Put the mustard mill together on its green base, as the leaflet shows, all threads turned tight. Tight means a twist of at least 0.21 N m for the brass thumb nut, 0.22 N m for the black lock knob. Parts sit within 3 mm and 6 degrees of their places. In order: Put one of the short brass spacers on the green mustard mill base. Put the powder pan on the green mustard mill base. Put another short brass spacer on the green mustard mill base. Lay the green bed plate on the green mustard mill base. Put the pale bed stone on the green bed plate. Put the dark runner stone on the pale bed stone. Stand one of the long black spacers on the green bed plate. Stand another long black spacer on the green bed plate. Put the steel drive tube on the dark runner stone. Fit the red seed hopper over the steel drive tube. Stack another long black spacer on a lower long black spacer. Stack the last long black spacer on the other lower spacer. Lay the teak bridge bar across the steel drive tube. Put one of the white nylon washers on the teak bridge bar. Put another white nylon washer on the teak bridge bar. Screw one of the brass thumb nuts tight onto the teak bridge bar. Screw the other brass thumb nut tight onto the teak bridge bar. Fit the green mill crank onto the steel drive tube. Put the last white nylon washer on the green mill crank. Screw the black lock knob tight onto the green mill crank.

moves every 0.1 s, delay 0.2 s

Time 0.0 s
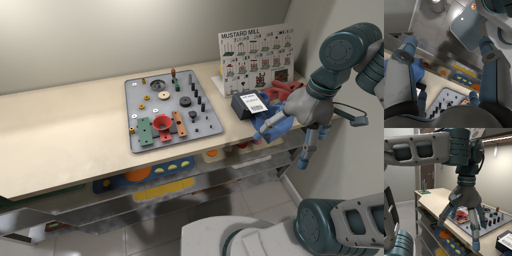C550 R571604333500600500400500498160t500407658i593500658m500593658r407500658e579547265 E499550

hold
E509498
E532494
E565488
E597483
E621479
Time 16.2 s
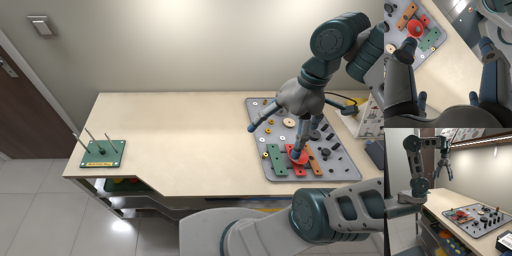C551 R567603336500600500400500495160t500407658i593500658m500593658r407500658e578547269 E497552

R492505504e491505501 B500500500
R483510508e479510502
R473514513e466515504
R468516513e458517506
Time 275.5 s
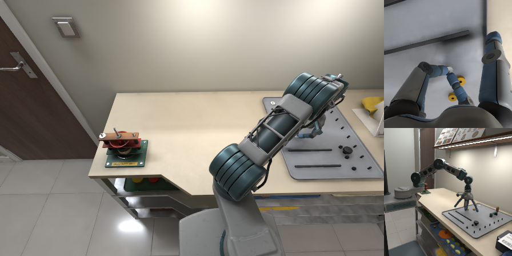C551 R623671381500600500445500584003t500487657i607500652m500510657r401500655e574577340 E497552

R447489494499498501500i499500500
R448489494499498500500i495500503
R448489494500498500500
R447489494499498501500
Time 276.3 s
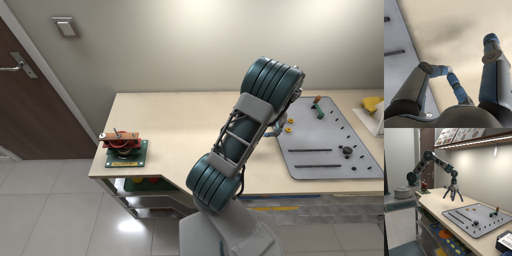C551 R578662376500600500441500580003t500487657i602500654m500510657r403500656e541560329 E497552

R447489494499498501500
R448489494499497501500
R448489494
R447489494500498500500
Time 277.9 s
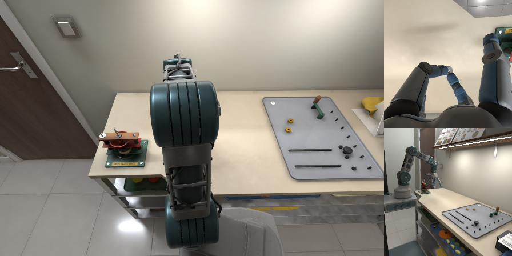C551 R487643365501600500431500573003t500487657i602500654m500510657r403500656e497550299 E497552

R447489494500498501500
R448489494500498500500
R449490494500498500500
R452491495500498501500
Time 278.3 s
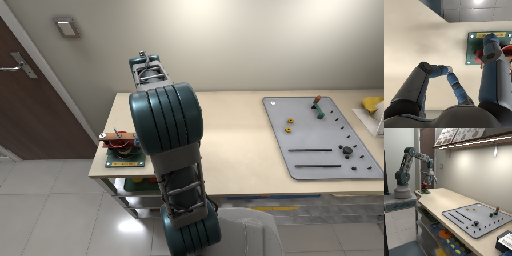C551 R464638363500600500429500571003t500487657i602500654m500510657r403500656e490551298 E497552

R458492495500498501500
R470498497
R480504498
R491505500
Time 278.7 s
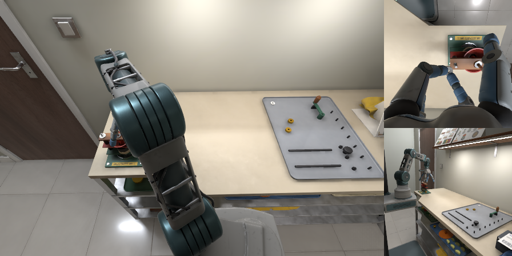C551 R445634360501600500427500569003t500487657i602500654m500510657r403500656e483554300 E497552

R498502500
hold
hold
R500501500
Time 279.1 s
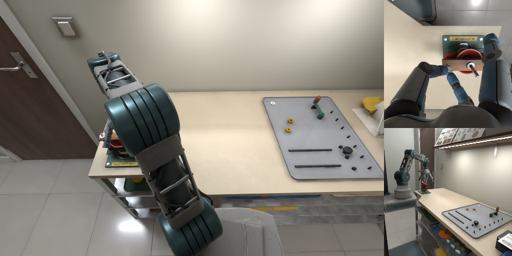C551 R441636360500600500427500569003t500487657i602500654m500510657r403500656e480555301 E497552

R500503500
R500505500
R500506500
R500506500
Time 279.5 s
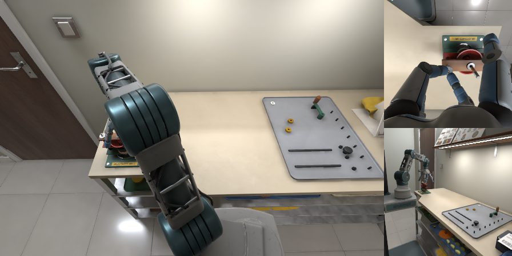C551 R441637360500600500427500569003t500487657i602500654m500510657r403500656e480555301 E497552

R500505500
R500503500
hold
hold
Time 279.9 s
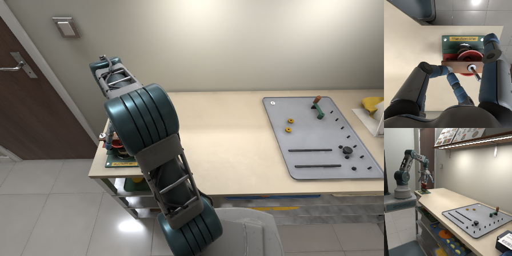C551 R441639360500600500427500569003t500487657i602500654m500510657r403500656e480555301 E497552

Rm500492495
Rt500502498i506500496m500496497r493500497
Rt500496500i512500492m500505500r485500492
Rt500492501i519500486m500511501r478500486
Rt500491502i516500488m500512502r482500487
Rt500495501r489500491
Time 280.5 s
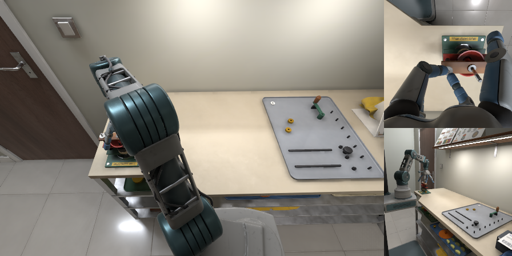C551 R441639360500600500427500569007t500485656i610500649m500511656r393500651e480555302 E497552

Ri506500495r493500494
Rm500501500
hold
hold
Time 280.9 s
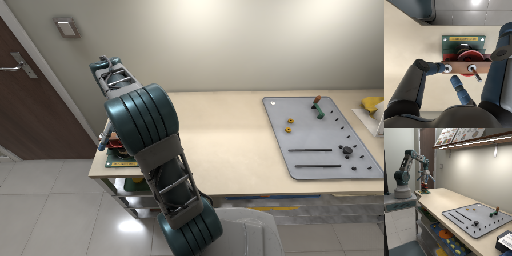C551 R441639360500600500427500569024t500479658i624500638m500521658r376500638e480555302 E497552

Rt500496501i498500501m500504501r502500501
Rt500479506i491500508m500521506r509500508
Rt500457506i481500514m500546506r519500514
Rt500443500i474500516m500561500r525500516
Rt500453494i477500512m500552494r522500512
Rt500471493i486500507
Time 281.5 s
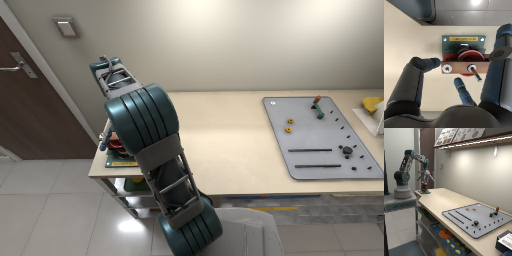C551 R441639360500600500427500569067t500456664i616500645m500542663r384500645e480555302 E497552

hold
hold
hold
R505493501t500512500i488500500m500488500r513500501
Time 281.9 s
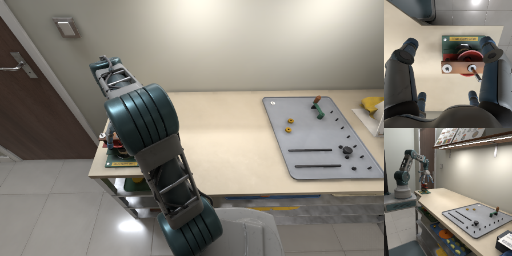C551 R441639360500600500427500569160t500408658i594500657m500592658r405500657e480555302 E497552

R511488502i488500500m500488500
R522492504t500511500i489500500m500489500r512500500e509497496
R534500506t500511499i490500499m500490499r510500499e512496496
R544505508t500511500i489500500m500489500r510500500
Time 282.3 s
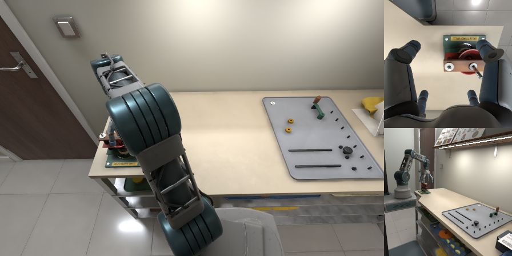C551 R443636360500600500427500569148t500417658i585500658m500584658r415500658e481555301 E497552

R552508509t500511500i489500500m500489500r511500500
R555510510t500512500i488500500m500489500r511500500
R555510510t500512500i489500500m500489500r511500500
R555510510t500512500i489500500m500489500r511500500
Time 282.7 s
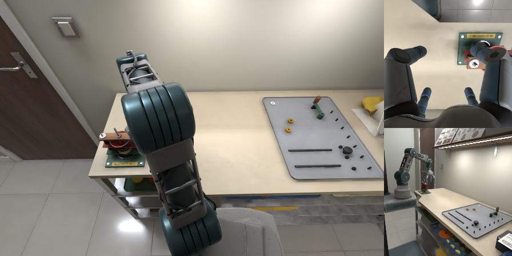C551 R461638364500600500427499569123t500430658i572500658m500572658r427500658e488552300 E497552

R555509509t500512500i489500500m500489500r511500500
R555509509t500512500i488500500m500489500r511500500
R555510509t500512500i488500500m500488500r512500500
R555510510t500512500i488500500m500488500r512500500
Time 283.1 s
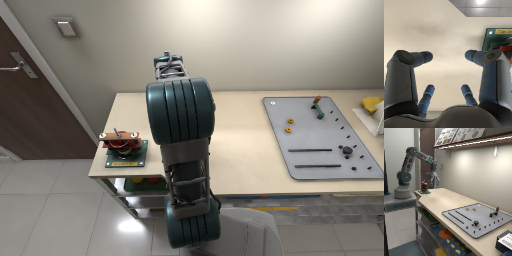C551 R485643368499600500427499569094t500446658i559500658m500559658r441500658e496550302 E497552

R554510510t500512500i487500500m500487500r512500500e516504514
R554510510t500513500i487500500m500487500r513500500
R554510509t500506500i487500500m500487500r513500500
R555510510t500506500i488500500m500488500r513500500
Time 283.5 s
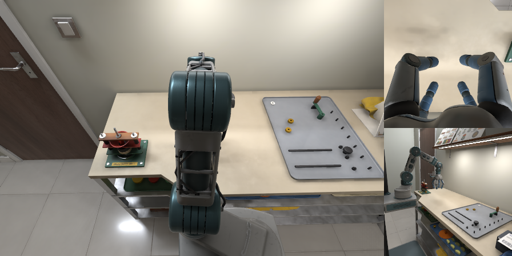C551 R509647372499600500427499569064t500461658i544500658m500545658r455500658e504551307 E497552

R555509510t500504499i495500499m500495499r504500499
R555509509t500508498i492500497m500492497r508500497
R555510509t500502499i497500499m500497499r504500499
R555510510t500503499i493500498m500493498r508500498
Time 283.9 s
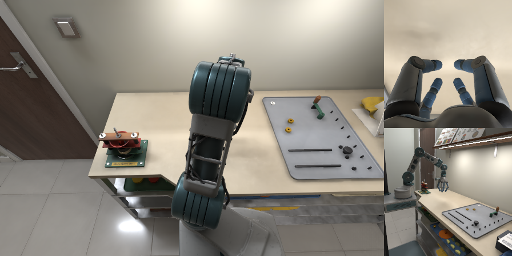C551 R532651376500600500427500569041t500471658i531500658m500531658r469500658e514552315 E497552

R554510510t500499501i501500501m500501501r499500501
R554510510t500497501r498500501e530514520
R555510509t500497501
R554510509
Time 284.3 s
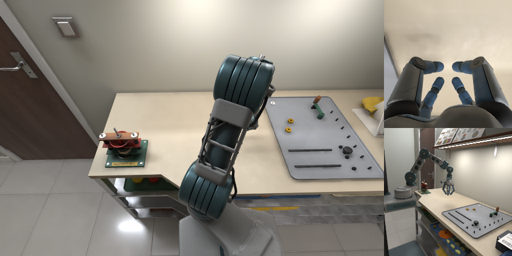C551 R556655381500600500427500569032t500474656i526500656m500526656r474500656e527556325 E497552

R555510510
R555510510
R554509509
R554510509
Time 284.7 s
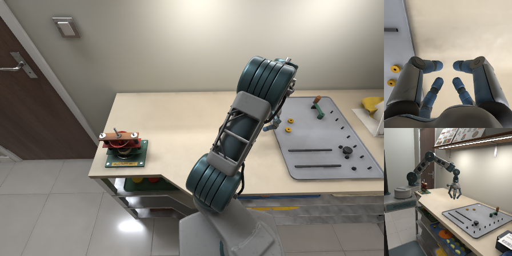C551 R580660385499600500427500569038t500472657i528500657m500528657r472500657e541562333 E497552

R554510510
R552510509
R547509508e534523511
R535511506
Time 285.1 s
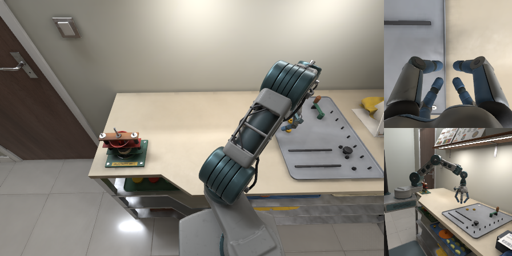C551 R603664389500600500427500569038t500472657i528500657m500528657r472500657e559570341 E497552

R522513504
R510508502
R503502501
hold
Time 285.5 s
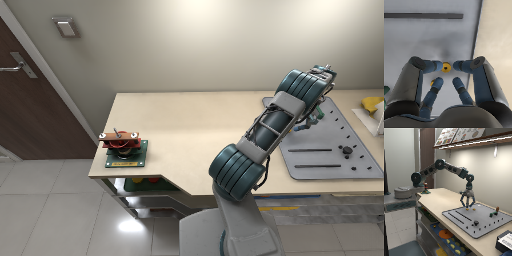C551 R619669392500600500427500569038t500472657i528500657m500528657r472500657e571578345 E497552

R500500500
R500502500
R500507500
R500513500
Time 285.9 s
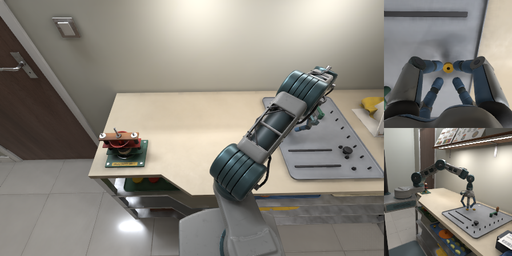C551 R620670392500600500427500569038t500472657i528500657m500528657r472500657e571579345 E497552

R500515500
R499513500
R499507500
hold
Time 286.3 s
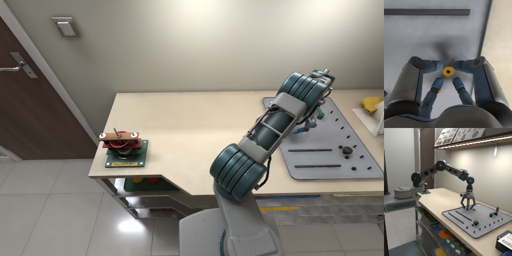C551 R620674392500600500427500569038t500472657i528500657m500528657r472500657e572581346 E497552

R500500500
Rt500505500i496500500m500496500r504500500
hold
Rt500505500i496500500m500496500r504500500
Rt500505500i496500500m500496500r504500500
